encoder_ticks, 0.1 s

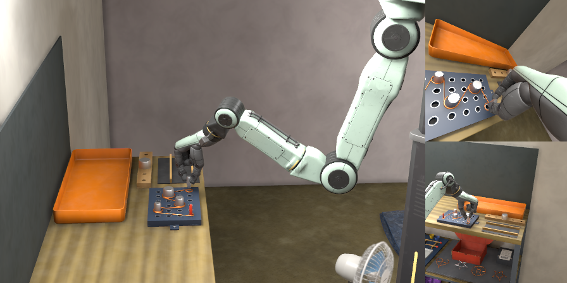R joints -35 10 113 -17 -87 22, 549 277 65, 4 0 -100, 99 14 4, 1, tips 20 42 148, 22 70 150, 8 54 76, -13 52 67. Torso joints 615. Base. Camera -828 1514 915, 67 -65 -37, -70 -72 0
1649,2164,3330,1858,1058,2302,1,20,42,148,22,70,150,8,54,76,-13,52,67,615,0,0,2048

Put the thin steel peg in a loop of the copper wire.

1644,2152,3326,1846,1081,2307,0,21,52,145,23,60,147,8,53,76,-13,52,67,615,0,0,2048
